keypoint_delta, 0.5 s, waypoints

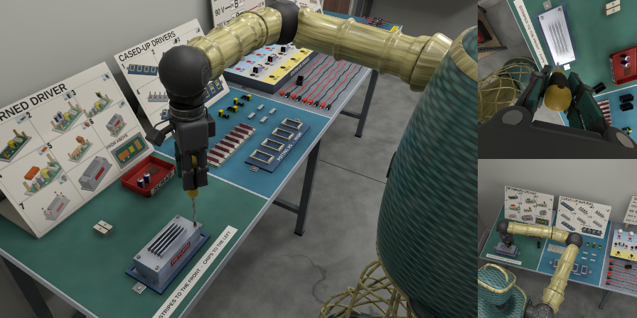R -84 511 587, 0 100 0, -39 1 92, 31. Base. Camera 726, 2 62 78, 100 -3 0

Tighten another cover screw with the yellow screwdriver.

R498503499465500504536499496 B500500500
